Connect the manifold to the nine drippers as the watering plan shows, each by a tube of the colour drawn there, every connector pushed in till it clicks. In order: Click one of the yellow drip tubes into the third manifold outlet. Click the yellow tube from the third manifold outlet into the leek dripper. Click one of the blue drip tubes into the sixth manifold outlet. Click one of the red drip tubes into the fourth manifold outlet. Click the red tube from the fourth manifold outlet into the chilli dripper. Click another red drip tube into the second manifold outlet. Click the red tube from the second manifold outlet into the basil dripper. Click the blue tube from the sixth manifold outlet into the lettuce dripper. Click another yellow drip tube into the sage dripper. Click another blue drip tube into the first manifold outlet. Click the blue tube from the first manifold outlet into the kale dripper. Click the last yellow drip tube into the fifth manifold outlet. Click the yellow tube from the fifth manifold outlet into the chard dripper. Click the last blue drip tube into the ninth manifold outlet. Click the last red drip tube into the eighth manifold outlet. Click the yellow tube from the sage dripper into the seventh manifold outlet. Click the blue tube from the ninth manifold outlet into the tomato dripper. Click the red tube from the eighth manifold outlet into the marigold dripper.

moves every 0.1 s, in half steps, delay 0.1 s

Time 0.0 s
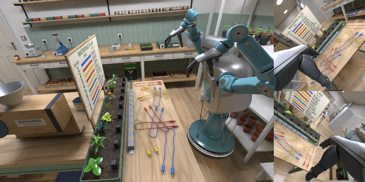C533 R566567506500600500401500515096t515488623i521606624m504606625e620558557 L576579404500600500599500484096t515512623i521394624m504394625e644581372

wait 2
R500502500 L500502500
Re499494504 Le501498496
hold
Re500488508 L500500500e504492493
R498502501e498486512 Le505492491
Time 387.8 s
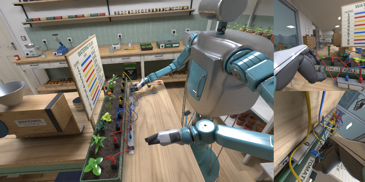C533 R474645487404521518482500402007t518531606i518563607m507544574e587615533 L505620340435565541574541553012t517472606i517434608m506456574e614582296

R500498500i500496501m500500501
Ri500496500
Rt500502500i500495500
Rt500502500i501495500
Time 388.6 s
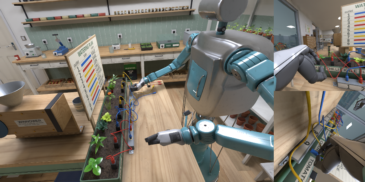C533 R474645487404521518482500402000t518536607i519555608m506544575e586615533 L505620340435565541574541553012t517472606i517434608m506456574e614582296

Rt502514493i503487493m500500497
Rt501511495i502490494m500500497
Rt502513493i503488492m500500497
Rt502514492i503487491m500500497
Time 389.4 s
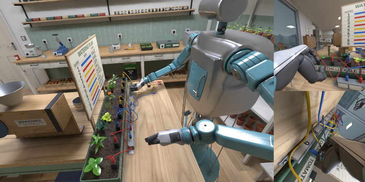C533 R474644487404521518482500402000t517537606i519553608m507544567e586615533 L506620340435565541574541553012t517472606i517434608m506456574e614582296

R502514500t503521486m500500497
R504520500i505480485m500501498
R506526500
R508530500
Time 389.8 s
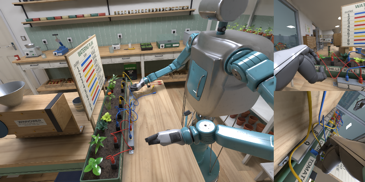C533 R473645487404520518482500402000t516538606i519554609m507544564e586615532 L506620340435565541574541553012t517472606i517434608m506456574e614582296

R510534502
R512538502
R512540504
R510540506t507520486i506478482m500500499
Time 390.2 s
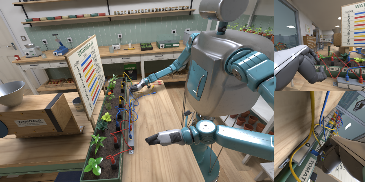C533 R474646486403519517482499402000t514539606i518554610m507545563e587616531 L506620340435564541574541553012t517472606i517434608m506456574e614582296

hold
hold
R504514508502502498500
R500496508502502502500t508519487
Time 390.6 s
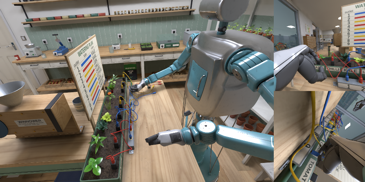C533 R474646486403519517482498402000t513540605i518555610m507545562e587617530 L506620340435564541574541553012t517472606i517434608m506456574e614582296

R498492506t507514491i504484487m500500503
R500496504500500502500t504503497i501496494m500498507
Rt502495501i499506499m500499507
Rt501494501i499508499
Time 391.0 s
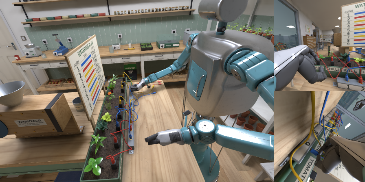C533 R474645487403518518482498402000t517538606i519555608m507543567e588617530 L505620340435565541574541553012t517472606i517434608m506456574e614582296

Rt501494501i499508500m500500502
Rt500497500i499503500m500500502
Rm500500502
Rt500497500i500502500m500500502
R502500498m500500502
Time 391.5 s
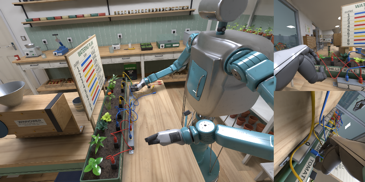C533 R474645487403518518482498402005t518532606i518562608m507543571e588617530 L505620340435565541574541553012t517472606i517434608m506456574e614582296

R504502500t500498500m499500502
R504502500m499500502
hold
Rm500500501
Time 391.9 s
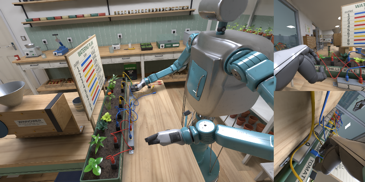C533 R475645487403517518482498402009t517530606i518564607m506543574e589617530 L505620340435565541574541553012t517472606i517434608m506456574e614582296

hold
Rt500503500i500498500
R496500500t500502499i500498499
R494500500t501507497i501494497m500500497
Rt500503500i500496500m500501500
R498500500t500502501m500500501
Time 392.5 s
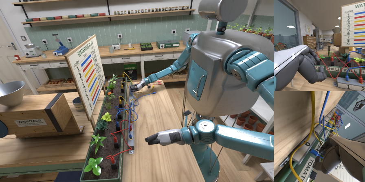C533 R474645487403517518482498402004t518533605i518562606m506543573e588617530 L505620340435565541574541553012t517472606i517434608m506456574e614582296

Rt500496502i500497502
Ri501496501m500500501
Ri501495500
R500500500i501495500
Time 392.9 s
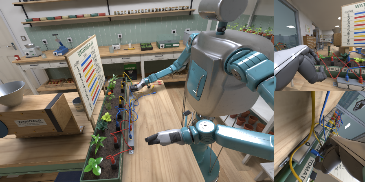C533 R474645487403518518482498402003t518532607i519557608m506543574e588617530 L505620340435565541574541553012t517472606i517434608m506456574e614582296

Ri500495500
Rt500503499i500498499
Rt501511496i501493495m500500497
Rt502516492i503488491
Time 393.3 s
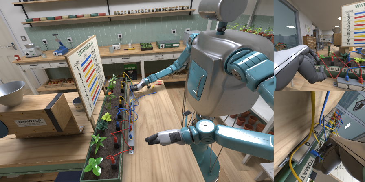C533 R474645487403517518482498402001t518532607i519552608m506543574e588617530 L505620340435565541574541553012t517472606i517434608m506456574e614582296

Rt501511494i502490494m500500497
Rt501511495i502490494m500500497
Rt502513494i503488493m500500497
Rt502515492i503486491m500500497
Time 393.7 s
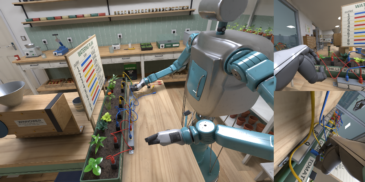C533 R474645487403517518482498402000t518536606i519552608m506543570e588617530 L505620340435565541574541553012t517472606i517434608m506456574e614582296

Rt502517490i503484489m500500497
Rt503518489i504483488m500500497
Ri504484488
Rt502513493i502489492m500500501
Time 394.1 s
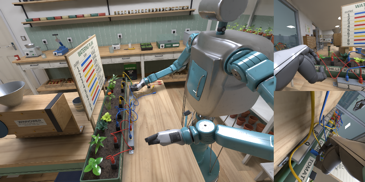C533 R474645487403517518482498402000t517536606i519552608m506544566e588617530 L505620340435565541574541553012t517472606i517434608m506456574e614582296

Rt501504497i500501497m500501504
Rt500497500i499508499m500500504
Rt500496501i498509500
Ri499508501m500500502
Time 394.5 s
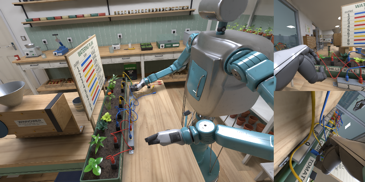C533 R474645487403518518482498402000t517535606i519557607m506544570e588617530 L505620340435565541574541553012t517472606i517434608m506456574e614582296

Ri499504501m500500502
Ri500501500m500500502
Rt500497500i500502500m500500502
R502498500m500500502
R506498500m500500502
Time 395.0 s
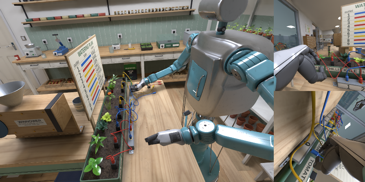C533 R474645487403518518482498402006t517532607i518563608m506544572e588617530 L505620340435565541574541553012t517472606i517434608m506456574e614582296

hold
hold
hold
R500500498t500502499i500498499
R498500496t501507497i501494497m500500498
